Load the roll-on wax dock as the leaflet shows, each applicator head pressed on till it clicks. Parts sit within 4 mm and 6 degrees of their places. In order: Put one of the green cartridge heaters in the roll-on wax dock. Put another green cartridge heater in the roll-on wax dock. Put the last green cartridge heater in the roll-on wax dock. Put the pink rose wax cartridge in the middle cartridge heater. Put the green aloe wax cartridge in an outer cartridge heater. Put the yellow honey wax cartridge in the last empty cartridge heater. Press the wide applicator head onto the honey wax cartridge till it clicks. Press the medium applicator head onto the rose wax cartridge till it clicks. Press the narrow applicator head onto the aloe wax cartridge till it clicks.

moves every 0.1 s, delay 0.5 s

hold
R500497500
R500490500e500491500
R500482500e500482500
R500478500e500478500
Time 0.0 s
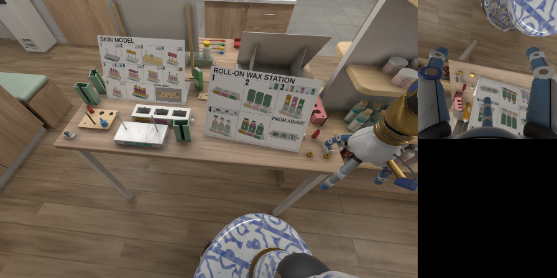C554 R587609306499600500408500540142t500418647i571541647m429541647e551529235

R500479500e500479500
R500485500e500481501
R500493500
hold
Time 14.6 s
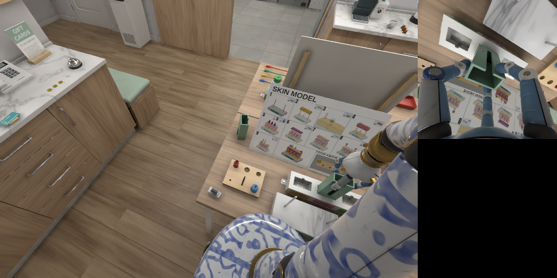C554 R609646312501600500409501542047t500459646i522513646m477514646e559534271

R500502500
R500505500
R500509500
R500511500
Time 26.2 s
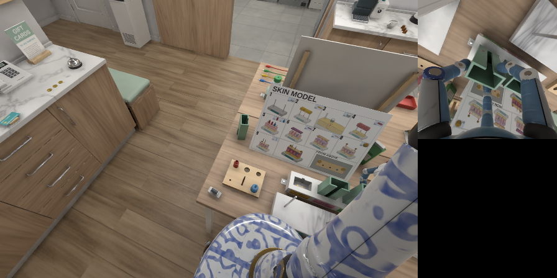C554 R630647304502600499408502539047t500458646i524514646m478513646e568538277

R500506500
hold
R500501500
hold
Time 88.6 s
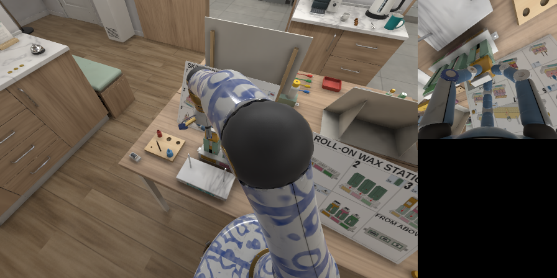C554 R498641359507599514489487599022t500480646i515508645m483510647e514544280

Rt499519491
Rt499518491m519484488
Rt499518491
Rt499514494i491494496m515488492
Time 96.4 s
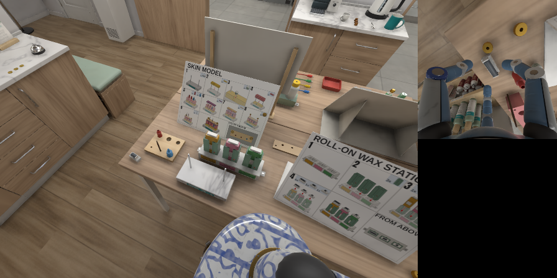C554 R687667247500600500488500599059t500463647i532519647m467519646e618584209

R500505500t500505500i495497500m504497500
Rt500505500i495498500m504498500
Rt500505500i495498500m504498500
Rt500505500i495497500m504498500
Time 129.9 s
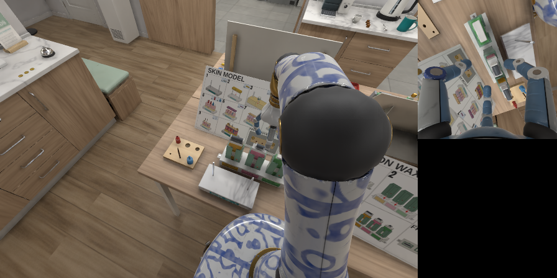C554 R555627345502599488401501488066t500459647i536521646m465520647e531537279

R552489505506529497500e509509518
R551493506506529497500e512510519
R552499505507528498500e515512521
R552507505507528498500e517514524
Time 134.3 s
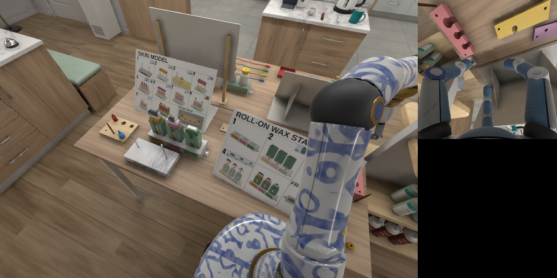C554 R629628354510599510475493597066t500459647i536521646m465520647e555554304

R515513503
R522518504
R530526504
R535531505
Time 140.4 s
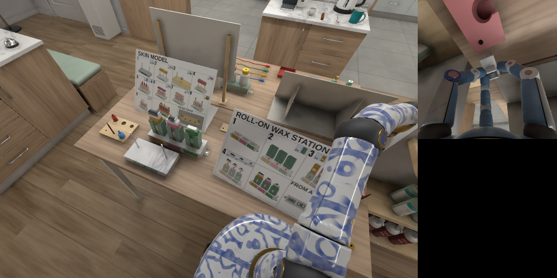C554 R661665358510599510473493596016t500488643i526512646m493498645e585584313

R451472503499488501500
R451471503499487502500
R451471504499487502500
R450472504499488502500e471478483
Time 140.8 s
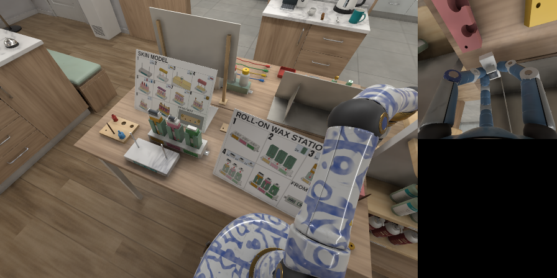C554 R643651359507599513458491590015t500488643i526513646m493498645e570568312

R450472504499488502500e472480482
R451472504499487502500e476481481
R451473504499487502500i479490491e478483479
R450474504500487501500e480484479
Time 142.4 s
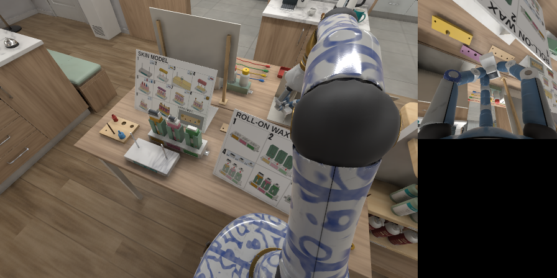C554 R560607365492599512409488540015t500488643i526513646m493498645e535538283

R443500505499486501500
R444502506500486502500m518497489e482509508
R448510505500486502500e480511509
R450518504500487501500i480489491
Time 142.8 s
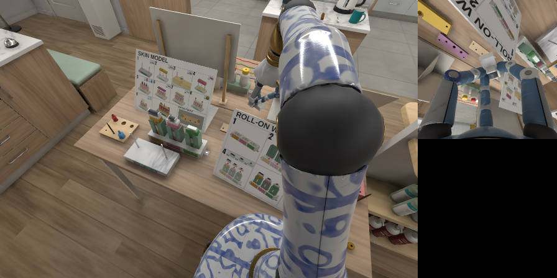C554 R533605367488599508403487518015t500488643i526513646m493498645e529539281

R454527504499489501500
R456534504499489501500
R458536504500489501500i479490491
R460536503500490501500i479491491
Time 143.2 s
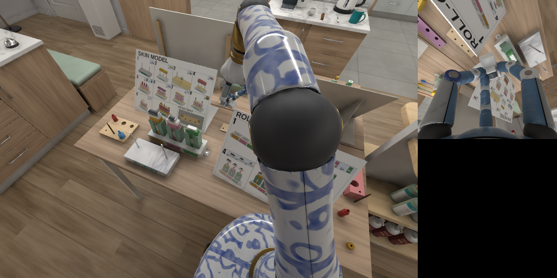C554 R512606368486599505401486500015t500488643i526513646m493498645e523542283

R470534502500492501500
R482530502500495501500
R493521501e492508503
R498513500
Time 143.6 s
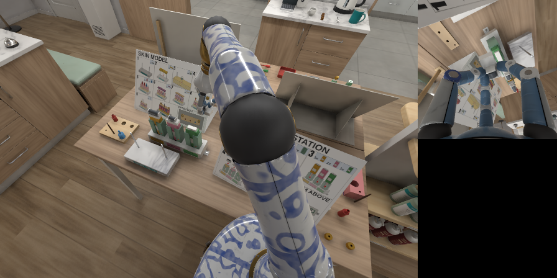C554 R490621370485599500403485481015t500488643i526512646m493498645e513550290

R500506500
R501503500
hold
hold
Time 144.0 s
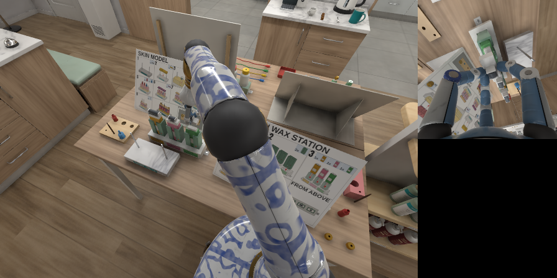C554 R481633370484599499405484473015t500488643i526512646m493498645e510555293

hold
hold
Rm518497490
hold
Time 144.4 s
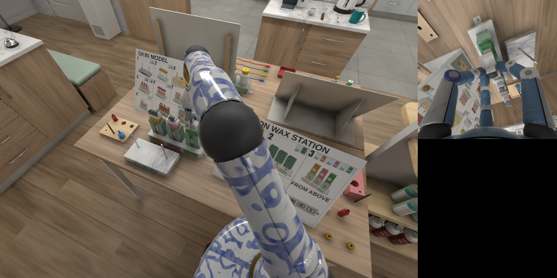C554 R481635371484599499405484473015t500488643i526512646m493498645e508556293

hold
R502502497501500500500
R503504495501501501500
R502506496
R501507499
R500507500
R500504500
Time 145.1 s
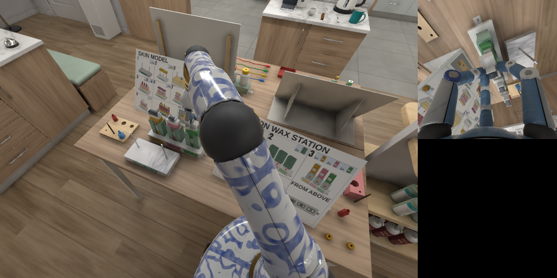C554 R481635370484599499405484473015t500488643i526512646m493498645e508556293

R500503500
R500504500
R500503500
R500503500
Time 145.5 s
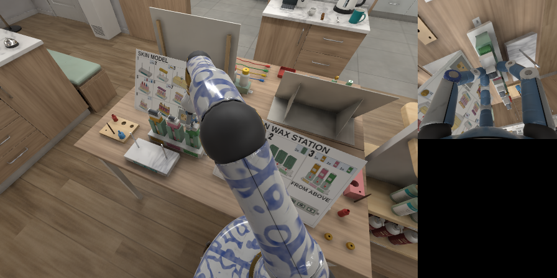C554 R481638369483599500405483474015t500488643i526512646m493498645e508555292

hold
hold
hold
R501504500t500513493i472485485m525493482
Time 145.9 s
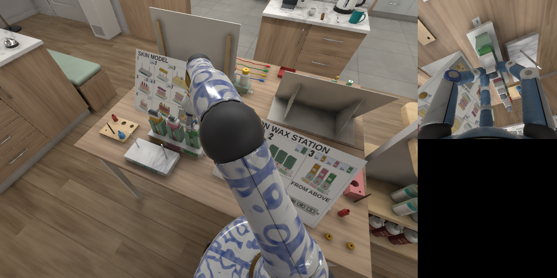C554 R481640369483599500405483474015t500489643i526513646m493498645e508555293

R501506500t500514492i470484484m527492481
R500508500t500514492i470483483m527492480
R500509500500499500500
R500511500
R500512500500498499500i472482484
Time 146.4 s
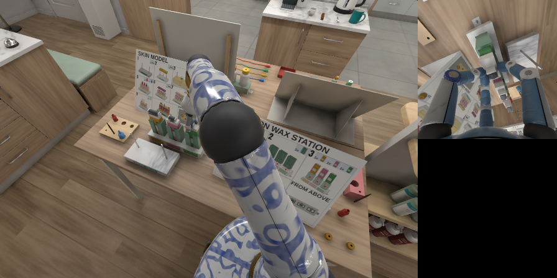C554 R481640369483598500405483474015t500489643i525513646m493498645e508555293

R499512500
R499511500i472483485m527490480
hold
hold
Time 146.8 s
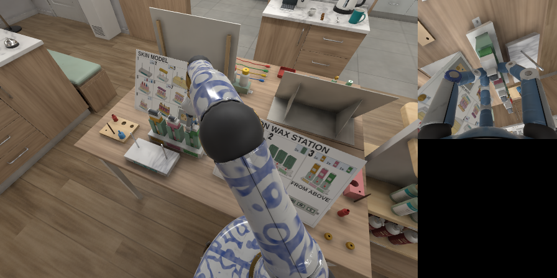C554 R481641370482598500405483474014t500490642i524514645m494498644e508556293

R499510500
hold
hold
R499506501500497500500
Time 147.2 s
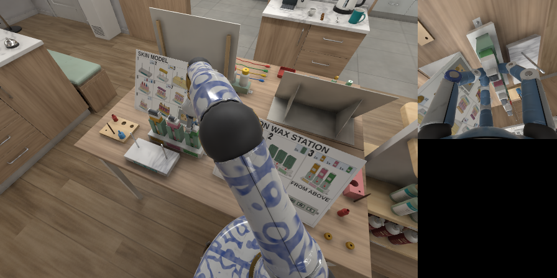C554 R481643370483598500405483472014t500490642i523515645m494498644e508556294

R498503501500494500500
R498500501i473482485m527491480
R499497500
R500495499t500514492
R500494500
R500495500
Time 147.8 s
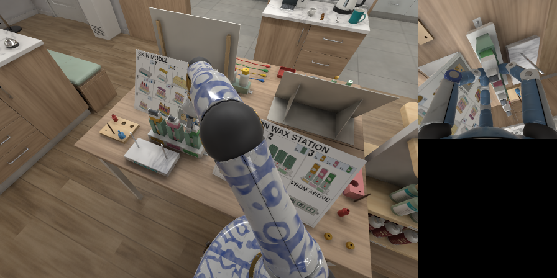C554 R481642370482598499407483468014t500490642i523516645m494497644e508556294

hold
R500500500
R500502500
R500504500
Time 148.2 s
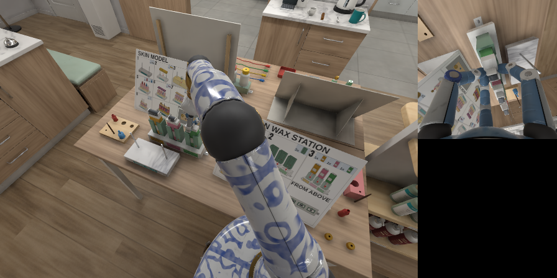C554 R481641369483598499407483467014t500489643i523515645m493497644e509555294

R500505500
R500504500
R500502500
R500502500
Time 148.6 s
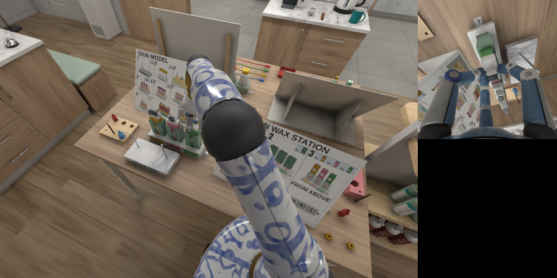C554 R481640369483598499407483467014t500489643i523515645m493497644e509555294

hold
hold
Rt500507496i485490494m515495491
Rt500499500i499500500m501500500
Ri501500500m499500500
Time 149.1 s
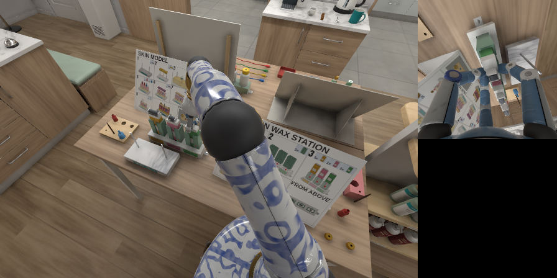C554 R481642369483598499407483467016t500488643i524516646m493497645e509556294

Rt500499500i501501500m499501500
Rt500499500i501500500m499501500
Rt500498500i501501500m498502500
Rt500490501i508503500m489510500
Rt500483502i515507500m476519500
Rt500478503i517508501m475520501
Rt500478502i517509500m478517501
Rt500479501i516508500m483512501
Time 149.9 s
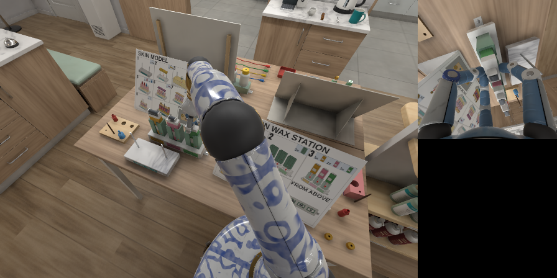C554 R481642369483598499407483467020t500486643i525517646m491498645e509556294

Rt500481500i515508499m485510500
Rt500488500i509505500
Ri503502500m494504500
Ri499499500
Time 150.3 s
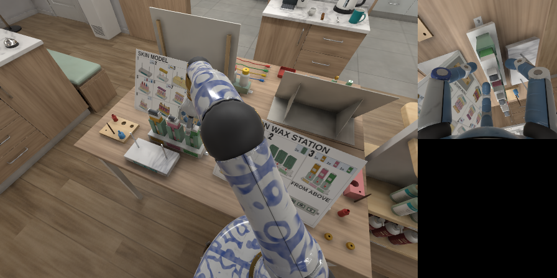C554 R481642369483598499407483467067t500463646i543525647m466518646e509556294

Ri497498500
R500497499i496498500
R500493499i496498500
R500485499i496498500
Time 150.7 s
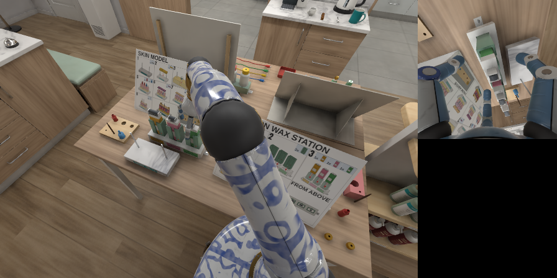C554 R481642369483598499407483467101t500445647i556532647m452528646e509556294

R500475498i496498500e501494494
R501469490500500499500e501488486
R501467476500500497500
R501472463500500495500
R501482454500500494500
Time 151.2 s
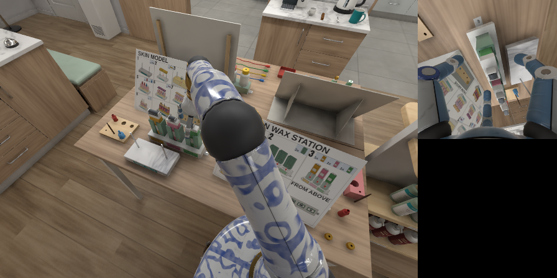C554 R481641369483598499407483467099t500444647i552530646m451528647e509555294

R501490450500500494500
R501494448500500493500
R501496452499500493500
R501499460499500494500
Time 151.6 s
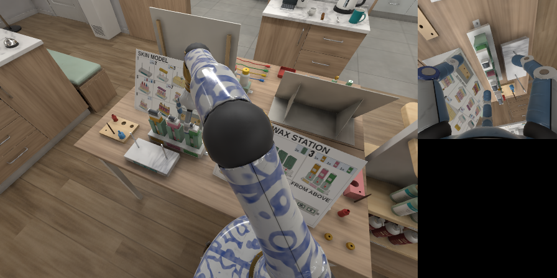C554 R481629364484599499407485467096t500444647i549528646m451528647e510550287

R501501471499500496500e507492482
R501502482e503496489
R500502490499499498500
R500501496
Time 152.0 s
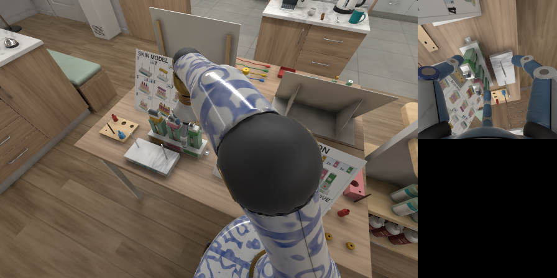C554 R482624344493600501406494467096t500444647i549528646m451528647e515539270

R500500498
hold
hold
hold
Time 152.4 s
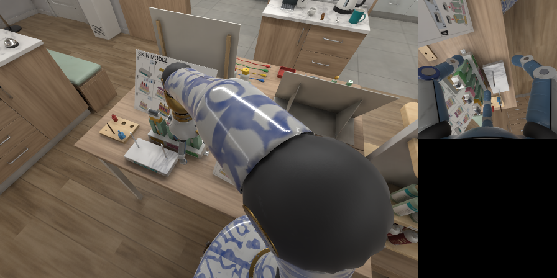C554 R483624331499600501406499467096t500444647i549528646m451528647e519535262

hold
hold
hold
hold
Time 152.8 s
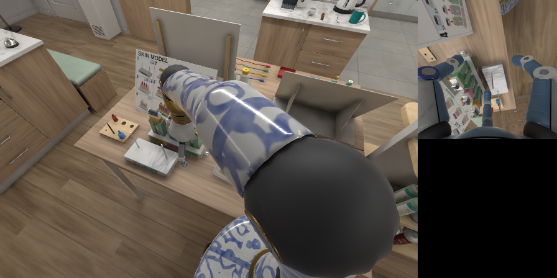C554 R483624330500600500406500466096t500444647i549528646m451528647e519535261

hold
hold
hold
hold
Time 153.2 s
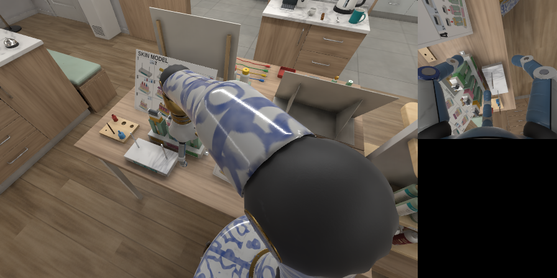C554 R483624330500600500406500466096t500444647i549528646m451528647e519535261

hold
hold
hold
hold
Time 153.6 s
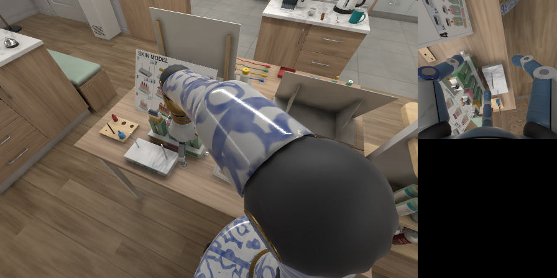C554 R483624330500600500406500466096t500444647i549528646m451528647e519535261

done
